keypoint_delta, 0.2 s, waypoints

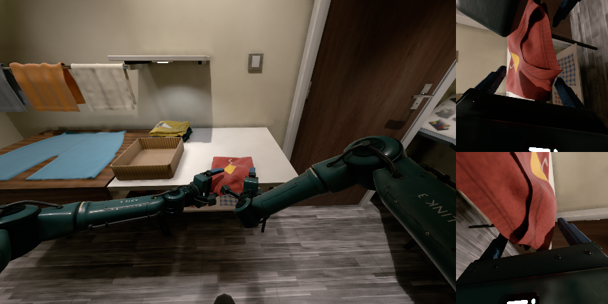R 95 429 465, 20 31 93, 7 -95 31, 100. L -39 427 461, 58 32 75, -19 95 -26, 100. Base. Head -1 31. Camera 426, 0 52 85, 100 0 0

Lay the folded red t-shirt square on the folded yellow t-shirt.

R500491501500500500500500500 L501495501500500500500500500 B500500500
